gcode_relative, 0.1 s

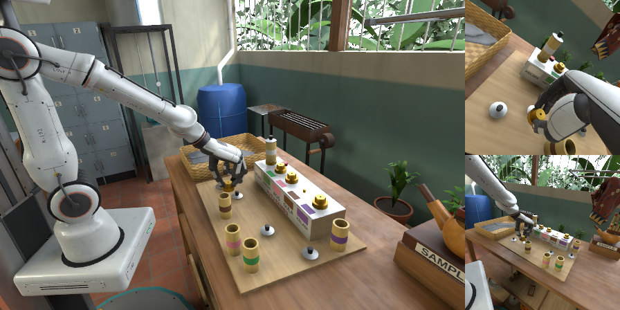R 463 238 93, -1 1 -100, 97 24 -1, 22, tips 21 43 176, 34 86 178, 9 87 177, -14 61 80, -31 59 72. Base. Camera 518 -566 568, -3 91 -42, 100 0 -7

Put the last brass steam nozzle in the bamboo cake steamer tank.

G91 G1 X7.3 Y-3.0 Z2.6 A-0.1 B-0.1 C2.4 S7.9
